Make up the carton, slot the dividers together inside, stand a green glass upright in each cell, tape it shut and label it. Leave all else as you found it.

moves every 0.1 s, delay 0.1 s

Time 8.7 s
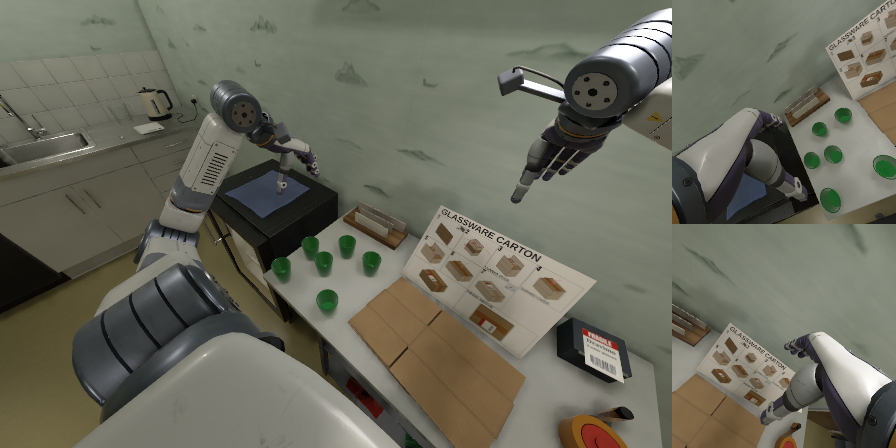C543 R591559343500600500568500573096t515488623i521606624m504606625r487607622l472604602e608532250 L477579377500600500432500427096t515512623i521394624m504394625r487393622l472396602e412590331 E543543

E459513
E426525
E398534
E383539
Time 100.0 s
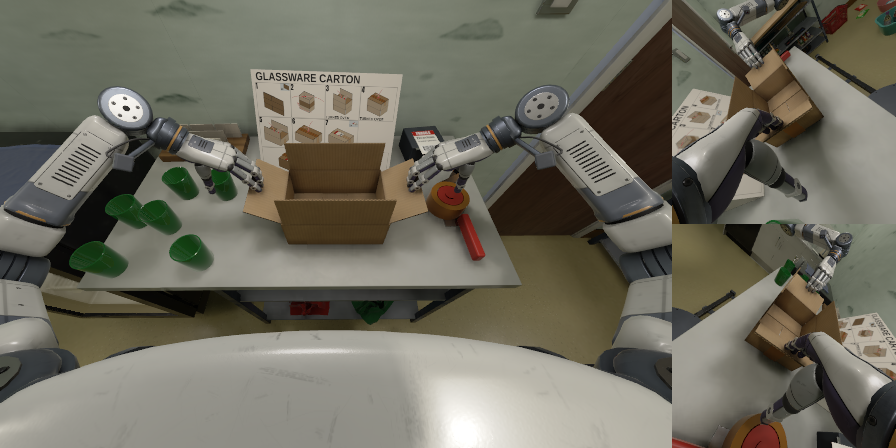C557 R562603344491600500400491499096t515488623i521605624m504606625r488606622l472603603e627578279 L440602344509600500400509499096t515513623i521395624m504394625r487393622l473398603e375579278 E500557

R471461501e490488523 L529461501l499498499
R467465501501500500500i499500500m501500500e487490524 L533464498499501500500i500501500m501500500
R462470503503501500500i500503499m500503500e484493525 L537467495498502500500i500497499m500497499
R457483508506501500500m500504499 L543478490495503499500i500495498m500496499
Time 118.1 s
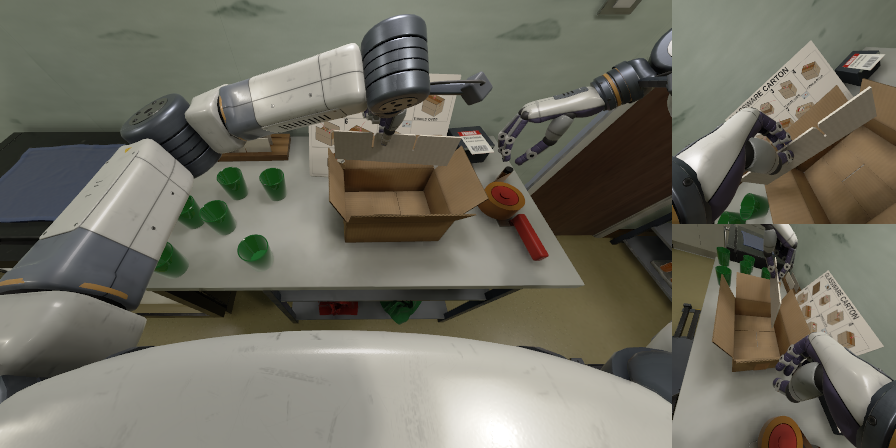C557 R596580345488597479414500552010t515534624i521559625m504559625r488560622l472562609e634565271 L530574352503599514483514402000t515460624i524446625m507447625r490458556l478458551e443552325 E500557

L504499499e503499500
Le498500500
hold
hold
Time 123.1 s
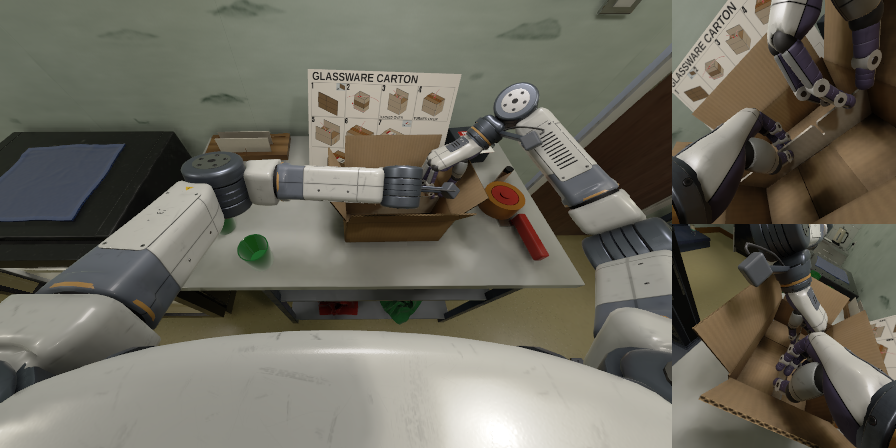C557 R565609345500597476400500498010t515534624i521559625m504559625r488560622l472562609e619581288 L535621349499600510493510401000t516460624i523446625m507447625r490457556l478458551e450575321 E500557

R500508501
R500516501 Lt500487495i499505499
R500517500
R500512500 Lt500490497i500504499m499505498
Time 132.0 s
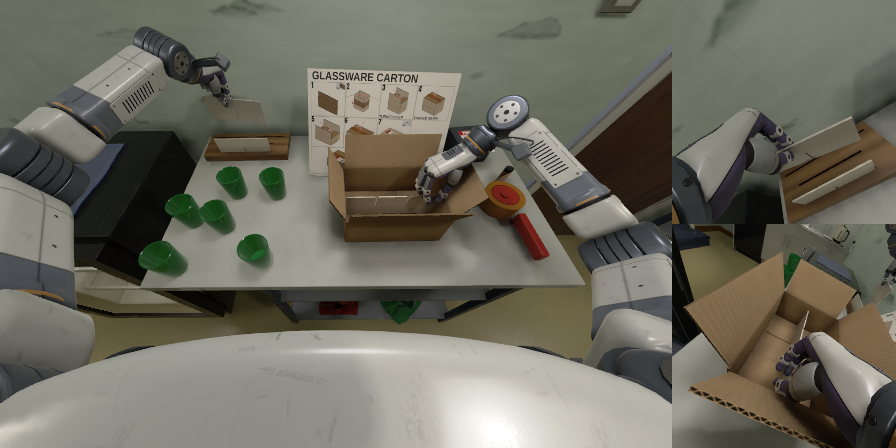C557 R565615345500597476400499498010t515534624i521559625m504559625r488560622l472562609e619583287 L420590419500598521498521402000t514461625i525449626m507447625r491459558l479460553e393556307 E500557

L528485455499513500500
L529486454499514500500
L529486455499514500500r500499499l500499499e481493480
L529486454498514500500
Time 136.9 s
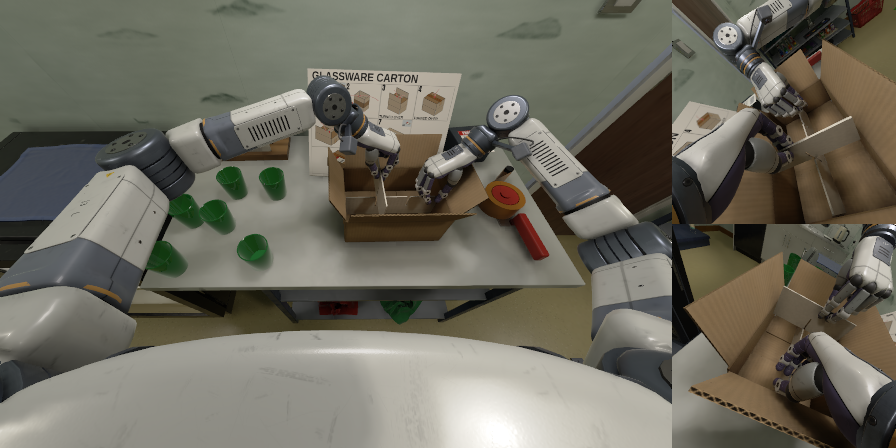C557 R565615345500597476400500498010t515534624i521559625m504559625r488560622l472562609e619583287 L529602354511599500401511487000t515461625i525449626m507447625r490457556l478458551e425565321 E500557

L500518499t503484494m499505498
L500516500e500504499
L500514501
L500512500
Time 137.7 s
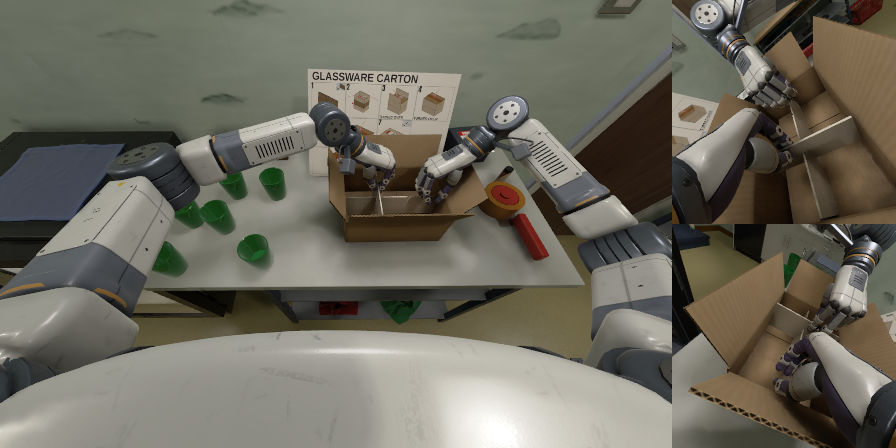C557 R565615345500597476400500498010t515534624i521559625m504559625r488560622l472562609e619583287 L529614354511599500401511487000t515461625i525449626m506446625r490457556l478458551e426570320 E500557

L500505500
L500510500
L500513500501499500500
L500513500
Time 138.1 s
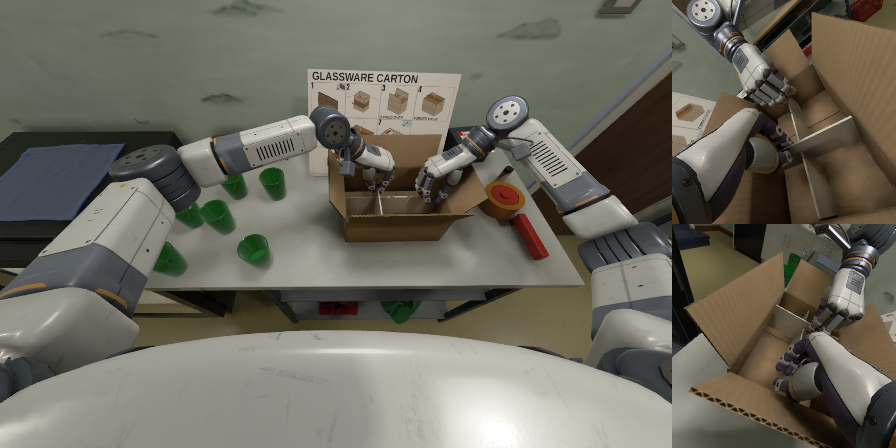C557 R565615345500597476400500498010t515534624i521559625m504559625r488560622l472562609e619583287 L529616354511599500401510487000t515461625i525449626m506446625r490457556l478458551e426572320 E500557

L500513499501499500500
L500512499501499500500t502488496i498506498m500504498
L501508499t501496499i499502499m500502499
Lt500501500i500499500m500499500
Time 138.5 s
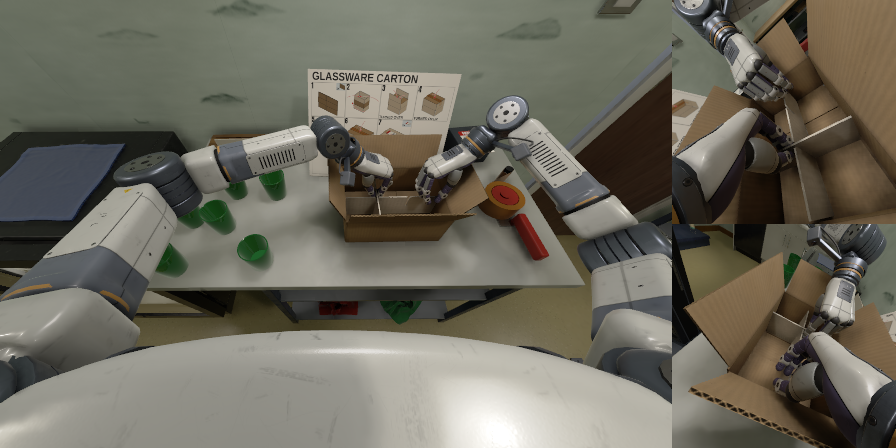C557 R565615345500597476400500498010t515534624i521559625m504559625r488560622l472562609e619583287 L529621354511599502402511486000t515461625i525449626m506446625r490457556l478458551e425574319 E500557

Lt500503500i500497500m500497500
Lt500505500i500495500m500495500
Lt501512499i500486499m500488499r500502503l500502503
Lt500509500i499487500m500492500r500503504l500501503
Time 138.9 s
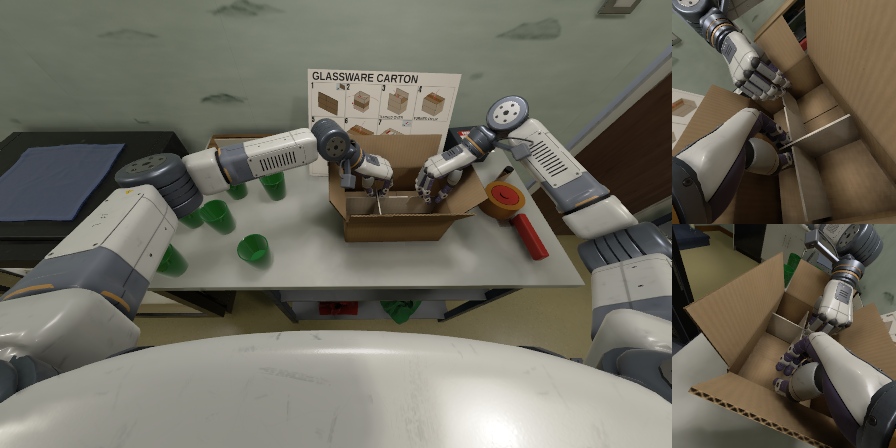C557 R565615345500597476400500498010t515534624i521559625m504559625r488560622l472562609e619583287 L529621354511599502402511485004t515464625i525446626m506443625r490457556l478458551e425575318 E500557

Lt500505500i499492500r500502506l501502506
Ll501501503
Lt500499500
Li500501500r500500502l500500502
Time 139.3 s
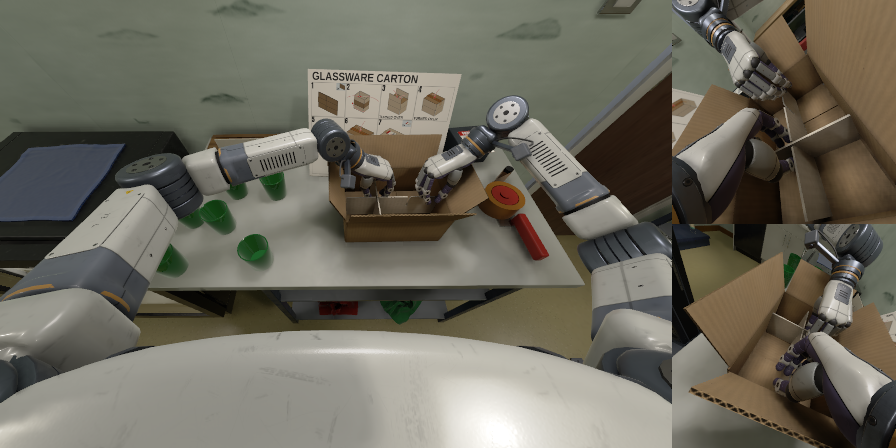C557 R565615345500597476400500498010t515534624i521559625m504559625r488560622l472562609e619583287 L530621354511599502402511485022t515472625i524434626m506435625r490460562l479460556e426575319 E500557

Lr500500502
Lr500500502
Lr500500502l500500502
Lr500500502
hold
R500492500 L499490501l501501501
R501477499 L499473501
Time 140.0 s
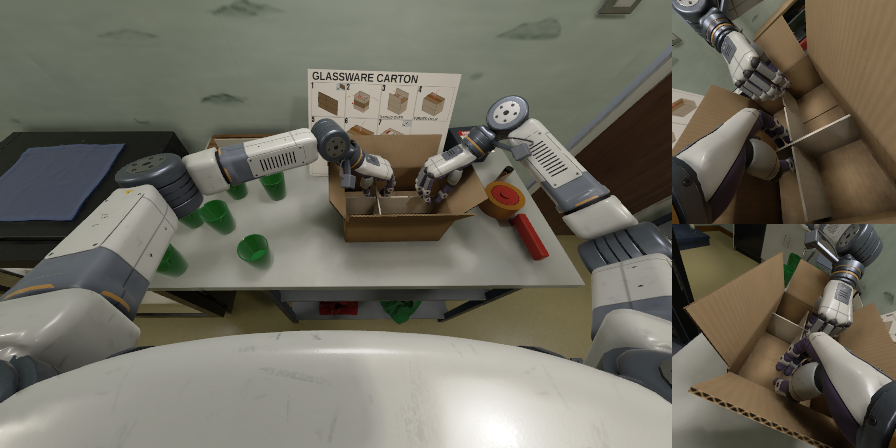C557 R565615345500597476400500498010t515534624i521559625m504559625r488560622l472562609e619583287 L529621354511599502402511485021t515471624i524435626m506435625r490460566l478460559e425575319 E500557

R504462499500502500500 L497456500
R507453499500504499500 L494447499e492470505
R510449500500504499500 L491442499
R510448500500504500500 L490441500
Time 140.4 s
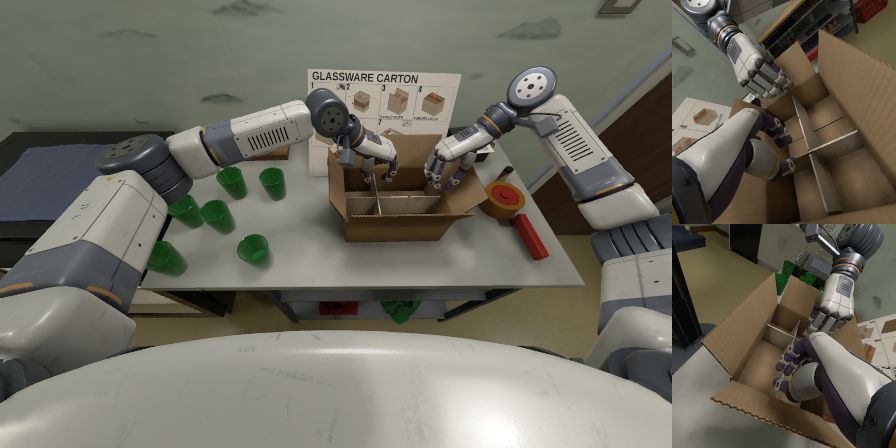C557 R567600345500597476400500502010t515534624i521559625m504559625r488560622l472562609e620578288 L528603354511599503402511485021t515471624i524435626m506435625r490460566l479461560e424567320 E500557

R514455501500506500500 L488448501500498500500
R521463501500508500500 L482459503500494500500
R530475500499509500500 L474474504500489500500
R537486500499511500500e516487483 L467488506501484499500
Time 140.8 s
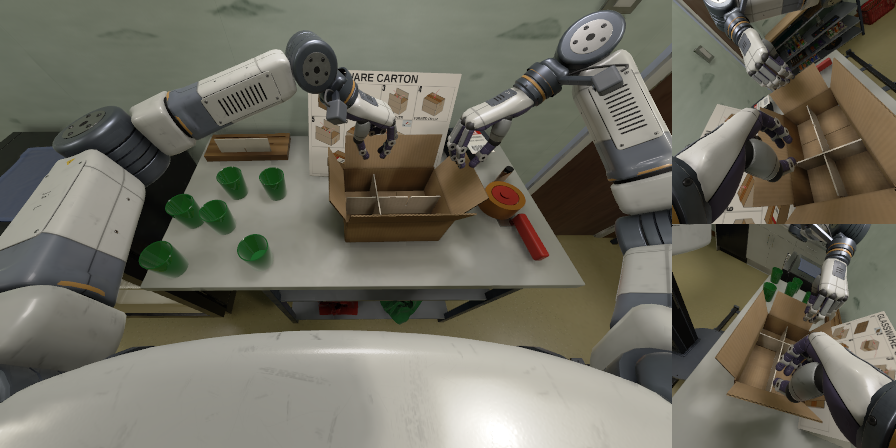C557 R574582345498597476401500511010t515534624i521559625m504559625r488560622l472562609e623571289 L522584354511599503403511480021t515471624i524435626m506435625r490460566l479461560e420556320 E500557

R543494501500513500500 L463497508501481499500e465492486
R546497501500514500500 L460501509501479499500
R545496501500513500500 L461500509501480499500
R545497500500513500500 L461501509501480499500
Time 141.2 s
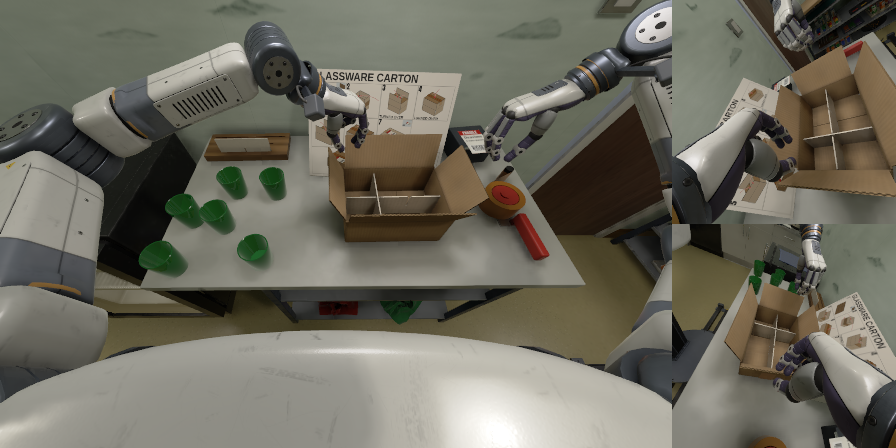C557 R591579345493597477404500528010t515534624i521559625m504559625r488560622l472562609e629566281 L506582358511599508412513455021t515471624i524435626m506435625r490460566l479461560e406553315 E500557

R544497501500513500500 L460501510501479499500
R542497501500513500500 L460501510501479499500
R537497500500511499500 L460502513501481499500
R530498500500509499500 L458503518501482499500e479499483
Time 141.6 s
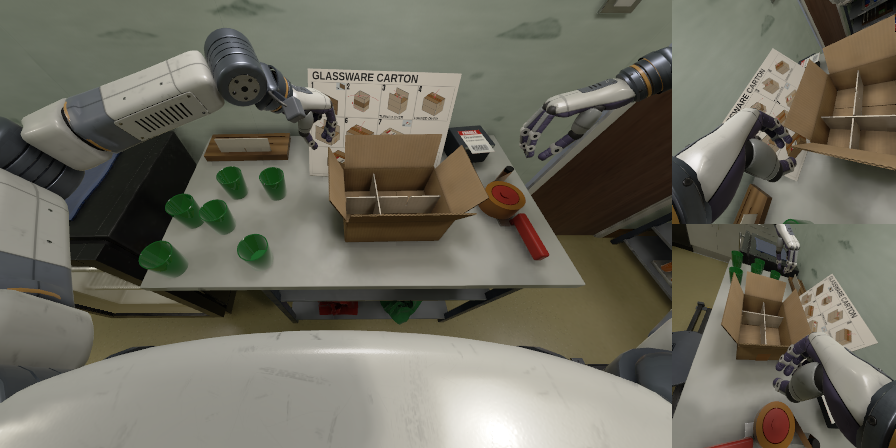C557 R608578346488597478411499545010t515534624i521559625m504559625r488560622l472562609e633564275 L490582362510599512428516432021t515471624i524435626m506435625r490460566l479461560e394553308 E500557

R520498500500506499500 L456505523501483500500e481498484
R510499501 L455506528501484500500
R504500501 L454507532500485499500
R501500501500500500500 L453508535500485499500
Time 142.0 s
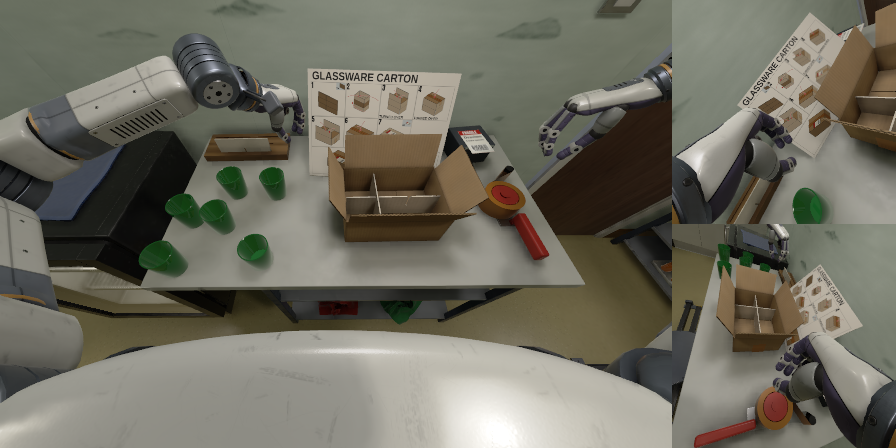C557 R616577346488597479414500552010t515534624i521559625m504559625r488560622l472562609e634562272 L472584372507599515446517417021t515471624i524435626m506435625r490460566l479461560e387553302 E500557

L454508534501486499500
L454508534501486500500
L453508534501485500500
L453508534501485500500e498499498
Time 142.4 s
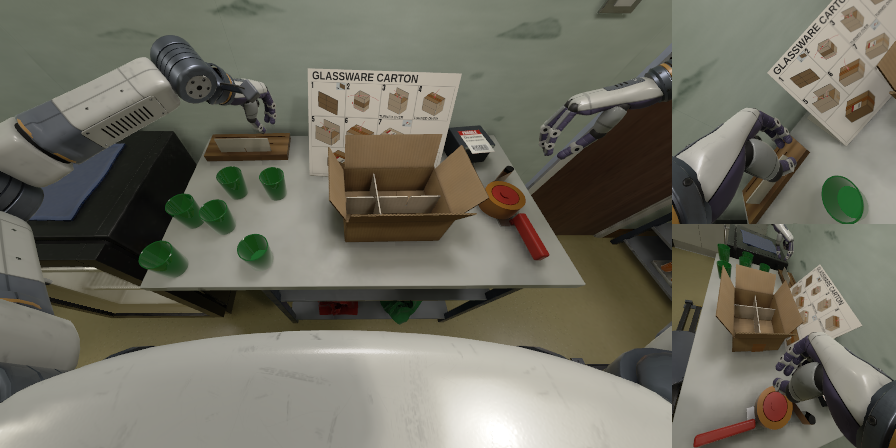C557 R616577346487597479414500552010t515534624i521559625m504559625r488560622l472562609e634562272 L454587386505598517464518408021t515471624i524435626m506435625r490460566l479461560e383555298 E500557

L453508535502485499500
L453508535502486499500
L454508534501486499500
L454508534501485500500
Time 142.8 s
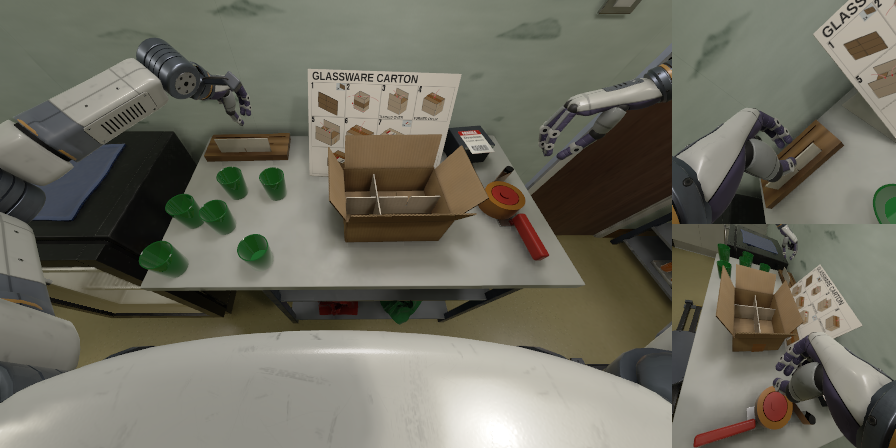C557 R616577346488597479414500552010t515534624i521559625m504559625r488560622l472562609e634562272 L434591400503598519484520403021t515471624i524435626m506435625r490460566l479461560e383556298 E500557

L459513531501487500500
L467522525501490500500
L478534516501493500500
L491547507e505516502
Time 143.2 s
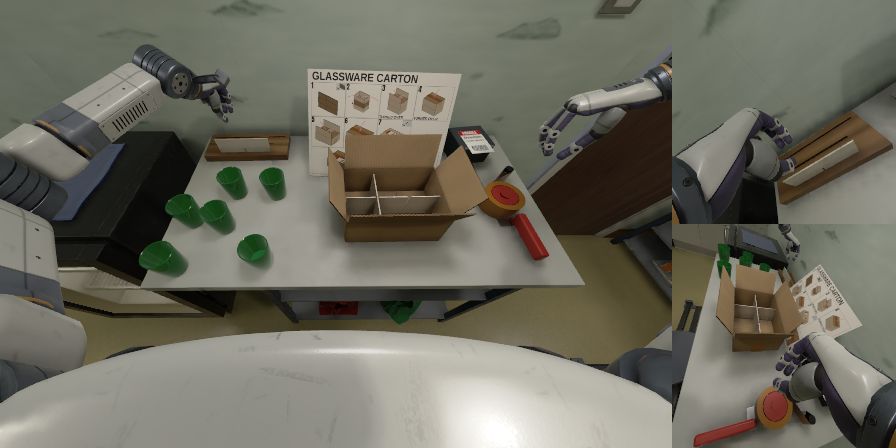C557 R616577346488597479414500552010t515534624i521559625m504559625r488560622l472562609e634562272 L420596411500598520499520402021t515471624i524435626m506435625r490460566l479461560e387558301 E500557

L498544502
L501524500
hold
hold
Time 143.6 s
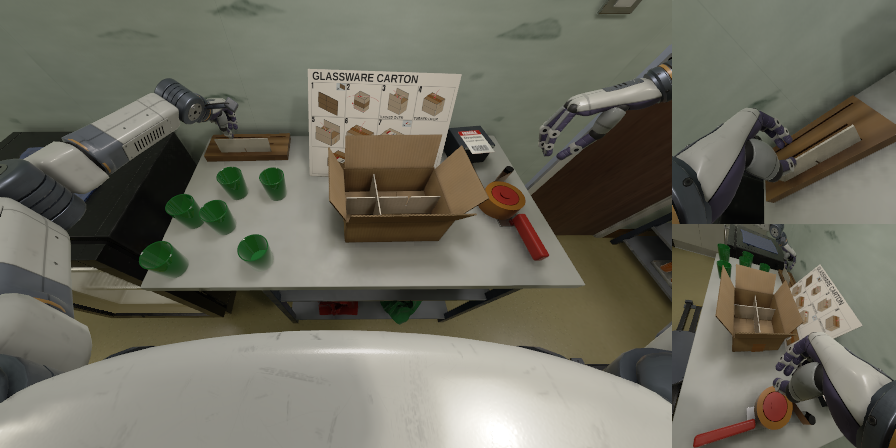C557 R616578346488597479414500552010t515534624i521559625m504559625r488560622l472562609e634562272 L417612413500598521502521402021t515471624i524435626m506435625r490460566l479461560e388564302 E500557

hold
L500510501
L500520501
L500526501
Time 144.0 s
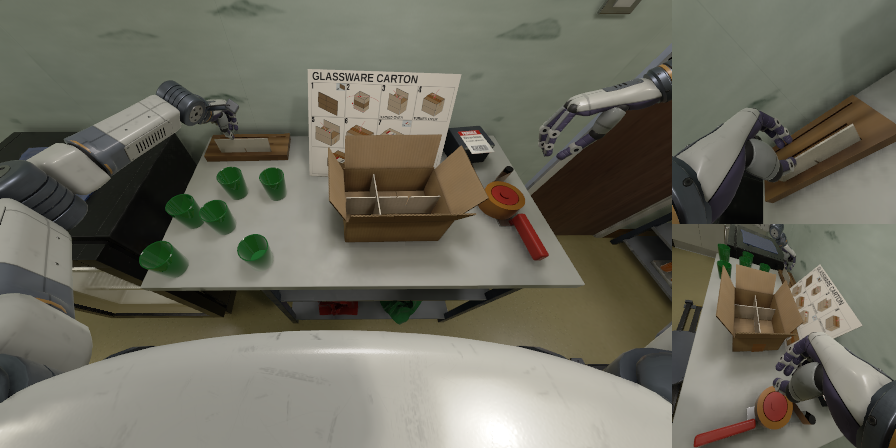C557 R616578346488597479414500552010t515534624i521559625m504559625r488560622l472562609e634562272 L417614413500598521502521402021t515471624i524435626m506435625r490460566l479461560e388564302 E500557

L499522501
L499514500
L500505500
hold
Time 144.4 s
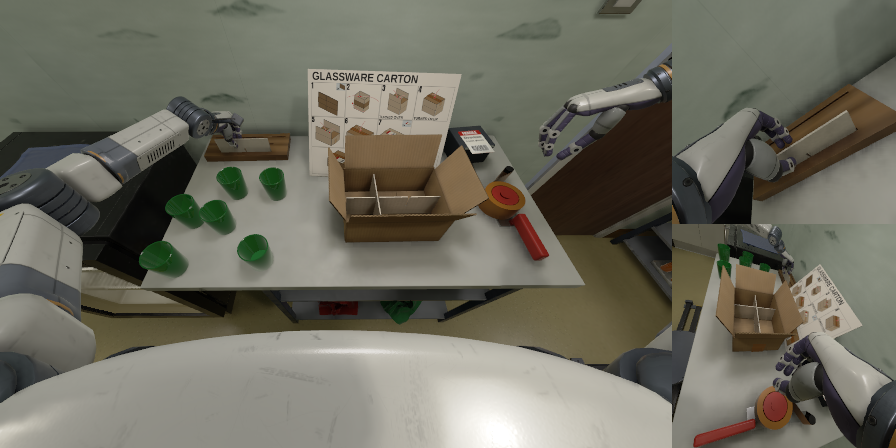C557 R616578346488597479414500552010t515534624i521559625m504559625r488560622l472562609e634562272 L417621413500598521502521402021t515471624i524435626m506435625r490460566l479461560e390568302 E500557

Lt500495500i500506500m500505500
hold
Lt500495500i500507500m500505500
Lt500495500i500507500m500505500
Lt500495500i500507500m500505500
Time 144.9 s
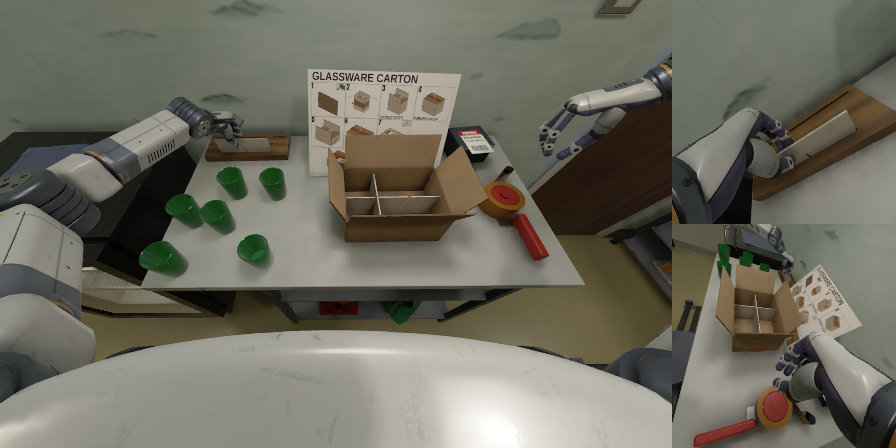C557 R616578346488597479414500552010t515534624i521559625m504559625r488560622l472562609e634562272 L417621413500598521502521402012t515467625i524440626m506439625r490460566l479461560e390568302 E500557

Lt500495500i500507499m500505500
Lt500495500m500506500
Lt500498499m500501499
Lt501493497i499505498m500502498r500500499l500500499
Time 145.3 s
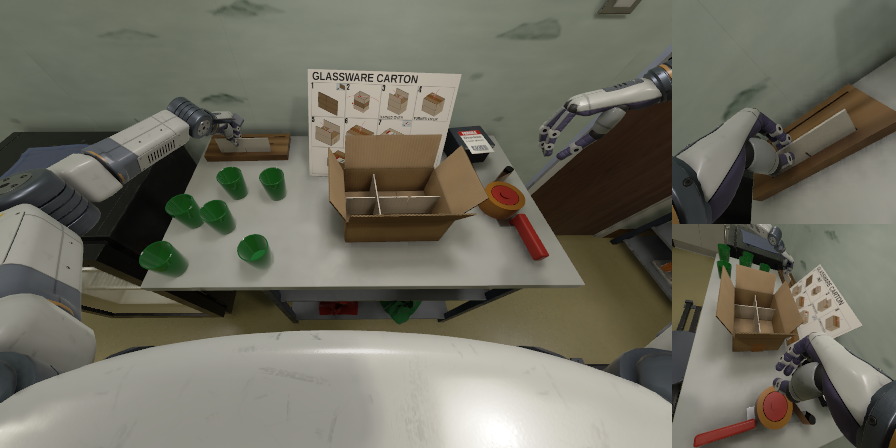C557 R616578346488597479414500552010t515534624i521559625m504559625r488560622l472562609e634562272 L417621413500598521502521402001t515463625i524447626m506446626r490460566l479461560e390568302 E500557

Lt501488495i498507497m499503497r500500497l500500497
L500498500t502485494i497508497m499505497l501500497
L500489500t501486495r500500497
L500477500r500500497l501499497
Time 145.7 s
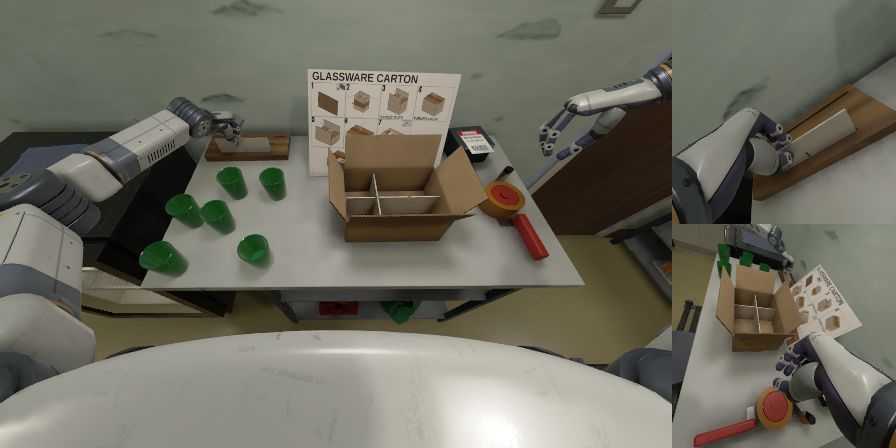C557 R616578346488597479414500552010t515534624i521559625m504559625r488560622l472562609e634562272 L417621413500598521502521402000t515461624i524448626m506447624r490460564l479461558e390568302 E500557

L500464500i498509497
L500455500r500500497e495478501
L501450499r500500497l500500498
L503449497500501500500
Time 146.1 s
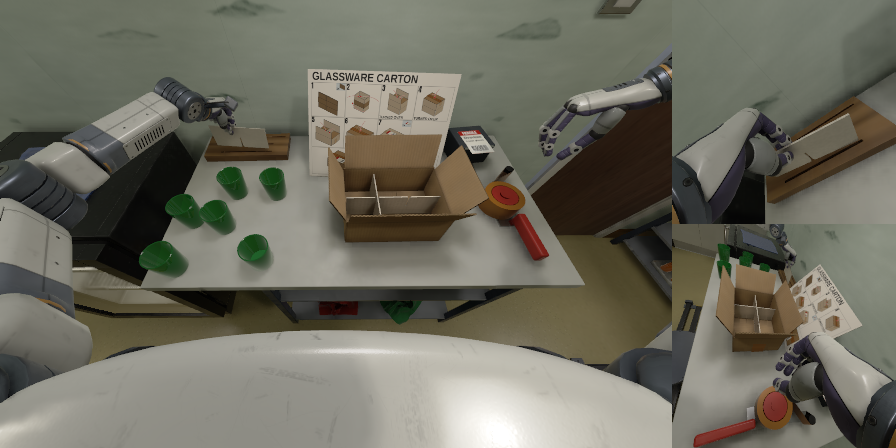C557 R616578346488597479414500552010t515534624i521559625m504559625r488560622l472562609e634562272 L417608413500598521502521402000t514461624i523449626m506447624r491460561l480460555e388563302 E500557

L509454489499504500500i498507497r500499497l500500498
L515462479499508500500
L523472469499511501500
L529479462499514501500r499499499l500499499
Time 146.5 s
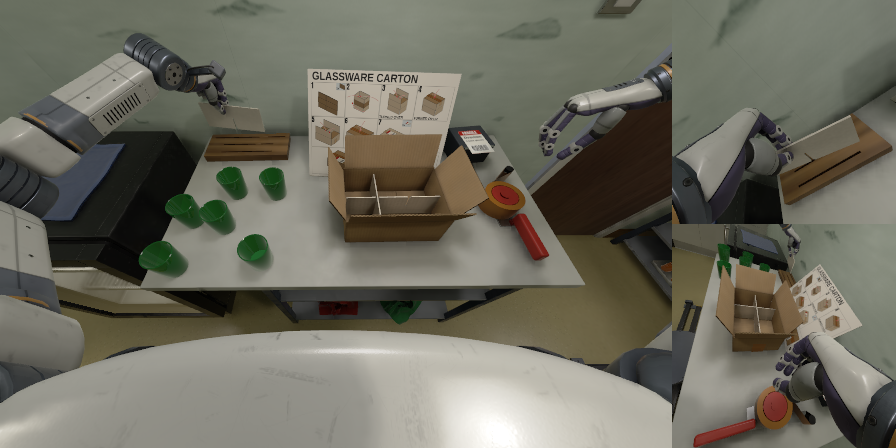C557 R616578346487597479414500552010t515534624i521559625m504559625r488560622l472562609e634562272 L421590409501598520497520402000t514461624i523449626m506447624r491459558l479460552e385555300 E500557

L533483458499515500500e484491483
L533483458499516500500
L533484458499516500500r500499499l500499499
L534484458499516500500
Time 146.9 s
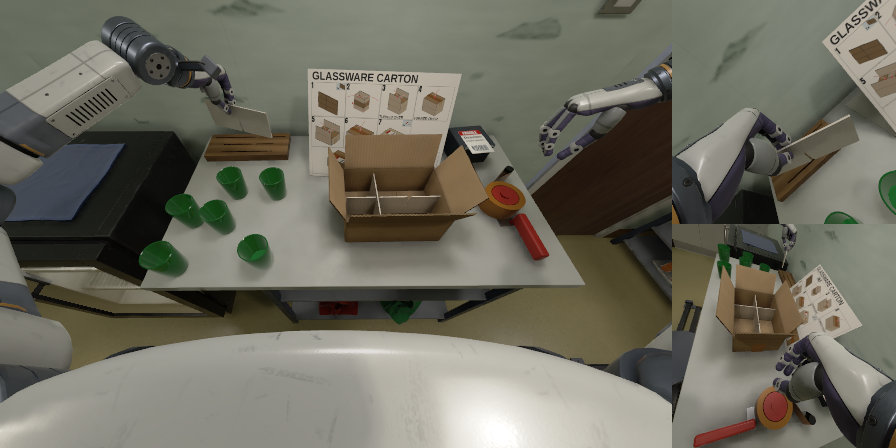C557 R616577346487597479414500552010t515534624i521559625m504559625r488560622l472562609e634562272 L433582393503598519477520405000t514461624i523449626m506447624r490458557l479459552e379552293 E500557

L535485460498515500500
L537487464498515500500
L541489470499514500500
L545492475499513500500
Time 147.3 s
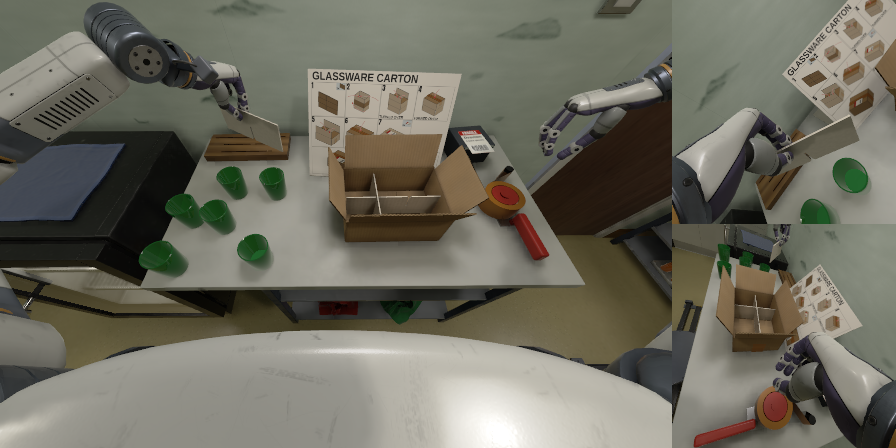C557 R616577346488597479414500552010t515534624i521559625m504559625r488560622l472562609e634562272 L447576377507598517457518411000t514461624i523449626m506447624r490458556l478458551e376551290 E500557

L551495482499512500500e515496520
L554498488499511500500e521495524
L555500491499511500500e525497527
L556501491499511500500e527498527
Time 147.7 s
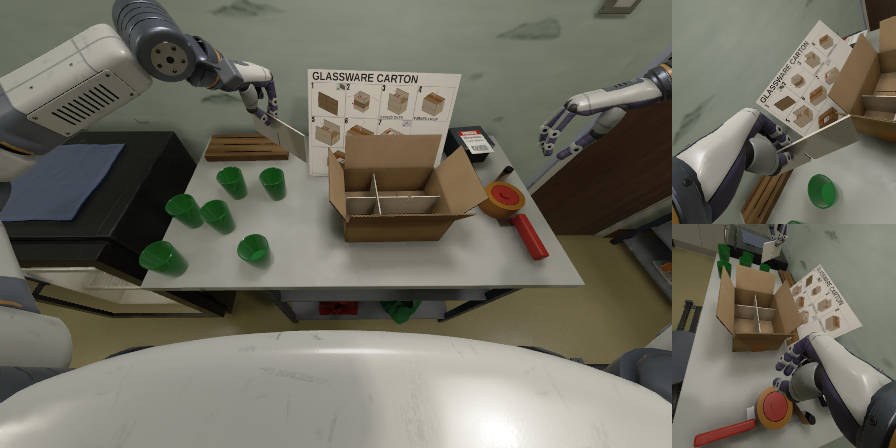C557 R616577346488597479414500552010t515534624i521559625m504559625r488560622l472562609e634562272 L464573369509598515444518419000t514461624i523449626m506447624r490458556l478458551e382549297 E500557

L555500491499510500500
L556500491499510500500
L555500491499510500500
L555500491500511500500
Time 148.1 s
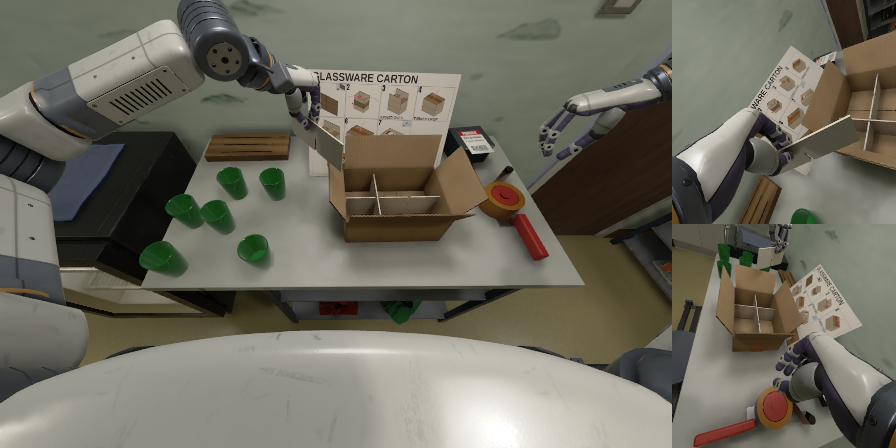C557 R616578346488597479414500552010t515534624i521559625m504559625r488560622l472562609e634562272 L490574364511599512432516429000t514461624i523449626m506447624r490458556l478458551e394549308 E500557

L556500491500511500500e539495522
L556500491500510500500
L556499491499510500500
L556500491499510500500
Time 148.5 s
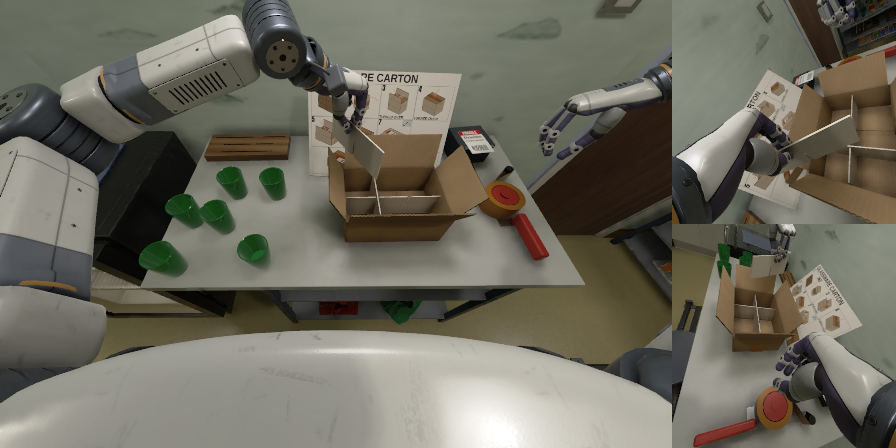C557 R616577346488597479414500552010t515534624i521559625m504559625r488560622l472562609e634562272 L512573361512599510422515440000t514461624i523449626m506447624r490458556l478458551e410547317 E500557

L555500491500511499500
L555500491500511499500
L556500491500510500500e548496508
Re500500499 L552500491500509500500
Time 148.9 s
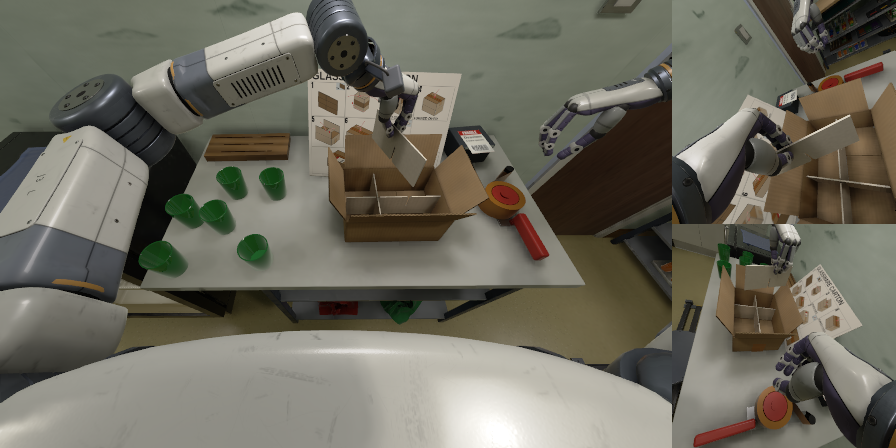C557 R616577346488597479414500552010t515534624i521559625m504559625r488560622l472562609e634562272 L535573357513599507413515452000t514461624i523449626m506447624r490458556l478458551e429547323 E500557

L534500494500506500500
L513499498
hold
hold
